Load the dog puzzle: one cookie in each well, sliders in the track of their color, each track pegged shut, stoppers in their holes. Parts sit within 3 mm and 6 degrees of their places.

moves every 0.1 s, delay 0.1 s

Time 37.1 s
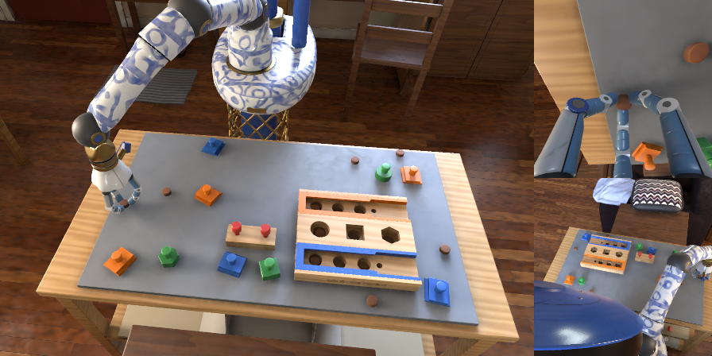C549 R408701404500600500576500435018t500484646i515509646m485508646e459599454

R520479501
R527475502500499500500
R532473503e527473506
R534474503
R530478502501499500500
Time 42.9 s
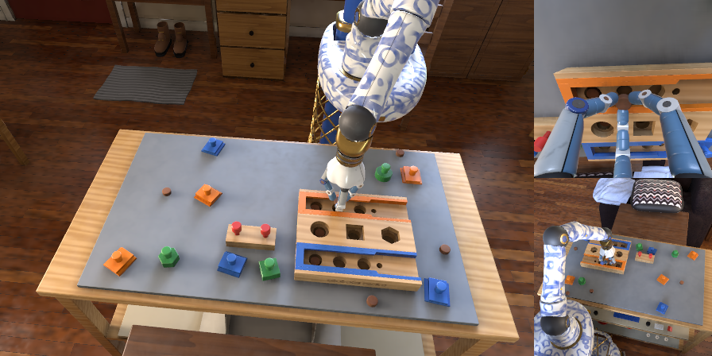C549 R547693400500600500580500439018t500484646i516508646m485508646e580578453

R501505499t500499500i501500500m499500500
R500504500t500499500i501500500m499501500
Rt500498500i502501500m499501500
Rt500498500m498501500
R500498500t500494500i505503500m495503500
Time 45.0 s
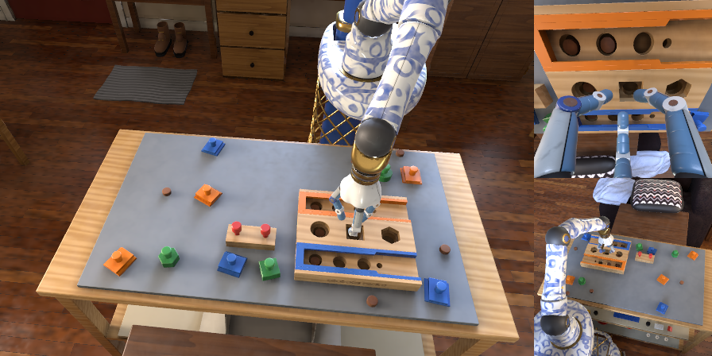C549 R552689378499600493580496441035t500475646i522513647m478513646e581585447

R511501449493500501500e500533482
R510502450493499500500e498538483
R510504450493499500500e493545482
R509509452494499501500
R508514463494499501500
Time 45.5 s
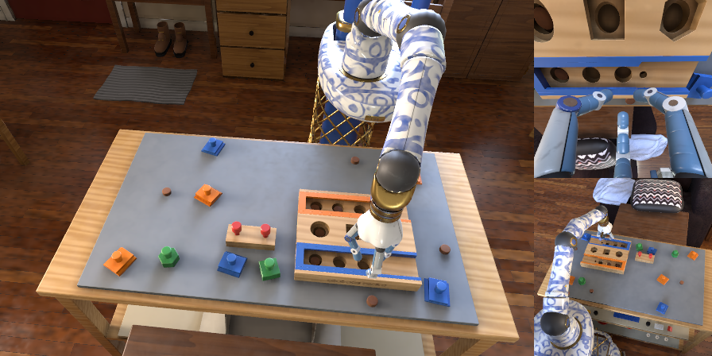C549 R558690351498599483581492442035t500475646i522513647m478513646e580605438

R505518473493500500500
R502515485494500500500
R500512493496500500500
R500506498497500500500
R500502499
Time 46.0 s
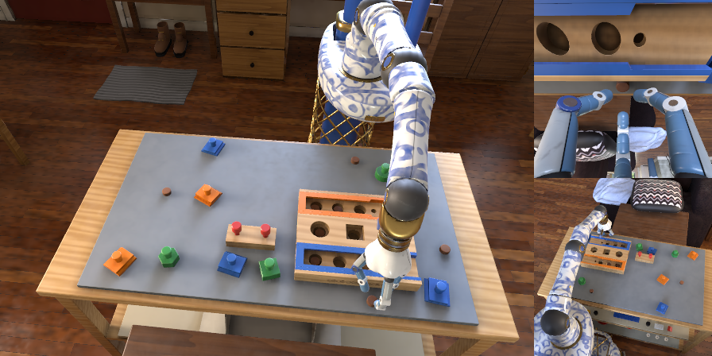C549 R561697339497597476582488443035t500475646i522513647m478513646e576622434

hold
hold
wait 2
R500505500
R500511500t500501500i499499500m501499500
R500515499t500503499i496497499m504498499
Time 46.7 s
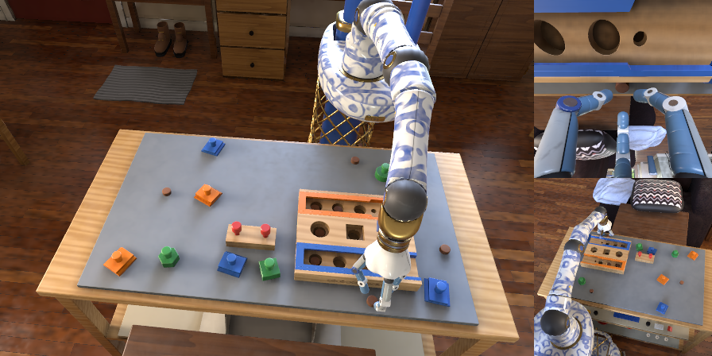C549 R561698339497597474582487444035t500475646i522513647m478513646e576621434

R500516499t500502500i498499500m501499500
R499514500t500504500i496498500m503498500
R500508500i497498501m503498501
R500505501t500504500i497497500
Rt500504500i496497500m504498500
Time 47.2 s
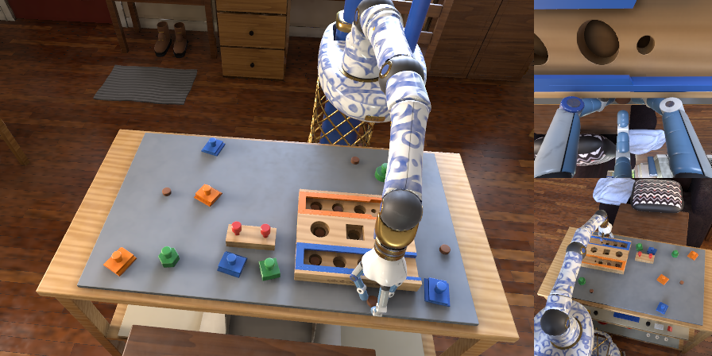C549 R561704339497597474582487444026t500479646i517511647m481511646e575626433

Rt500501501i500499500m504498500
Rt500501499i497496498m504498498
Rt500504497i493493495m507496496
Rt500507496i490491494m509495494
Ri491492495m507496496
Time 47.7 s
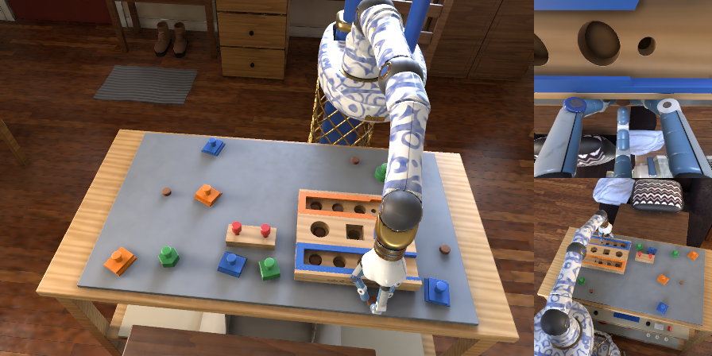C549 R561705339497597475582488444017t500482645i514510646m489507644e575627433

Rm503498499
Ri492492496
R501497501
R500491501
R500484504499500500500t500507497i493491495
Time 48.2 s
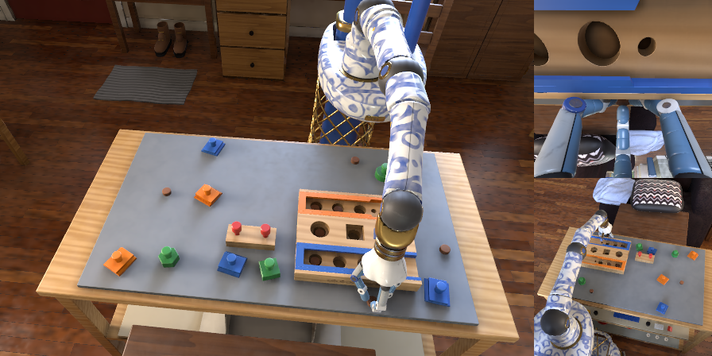C549 R561704339497597475582488444015t500482645i514510646m491505643e575626433

R499480508500499500500t500505498i496492497m499501500
R498478516500498500500
R497477525500498500500
R497478533500498500500m502499499
R496481537501498500500t500507498i494491496m503498499
